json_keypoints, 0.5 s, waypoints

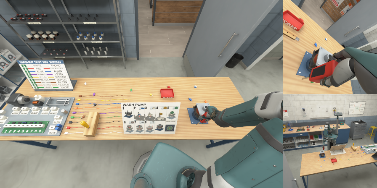R 491 2 217, 3 -16 -99, 98 20 0, 39, tips 13 20 127, 24 70 125, 3 77 126. Base. Head 35 56. Camera -2 214 915, 46 32 -83, 57 -82 0
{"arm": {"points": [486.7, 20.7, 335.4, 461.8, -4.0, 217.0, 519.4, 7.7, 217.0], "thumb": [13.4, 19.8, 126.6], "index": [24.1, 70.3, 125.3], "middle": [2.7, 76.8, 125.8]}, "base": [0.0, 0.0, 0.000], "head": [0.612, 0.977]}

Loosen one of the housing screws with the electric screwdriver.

{"arm": {"points": [502.1, 31.8, 337.0, 484.9, 9.7, 218.3, 527.9, 19.0, 218.5], "thumb": [15.3, 58.7, 115.5], "index": [21.8, 50.6, 118.6], "middle": [4.6, 57.7, 119.7]}, "head": [0.611, 0.976]}
